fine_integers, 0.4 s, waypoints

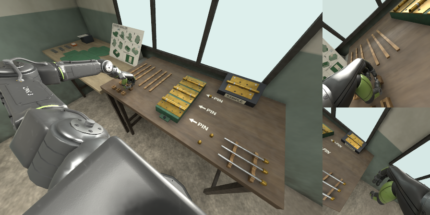R 395 -314 1119, 0 0 -100, 100 0 0, 22, tips 15 28 124, 23 65 125, 6 65 125, -10 40 66, -21 39 59. L 419 566 841, 0 0 -100, -100 0 0, 5, tips 18 -32 107, 18 -60 109, 7 -43 67, -9 -40 59, -21 -41 54. Base. Head 37 50. Camera 82 48 1318, 51 39 -77, 60 -80 0
39528,-31364,111850,-22211,-22201,25,2211,1507,2796,12442,2345,6523,12491,646,6493,12546,-974,4049,6607,-2121,3927,5946,41924,56625,84143,-22152,22259,-63,472,1776,-3196,10688,1794,-5994,10860,655,-4342,6662,-946,-4042,5913,-2134,-4066,5370,0,0,0,6476,8712

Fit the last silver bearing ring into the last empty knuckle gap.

39494,-31366,111868,-22210,-22199,22,2204,1515,2815,12440,2345,6559,12472,644,6495,12551,-977,4057,6588,-2070,3947,5920,43978,54458,90340,-22018,22110,233,0,1872,-4377,10065,2011,-4800,10214,656,-4394,6284,-1031,-4178,5675,-2135,-4166,5140,4,22,-1,6467,8711
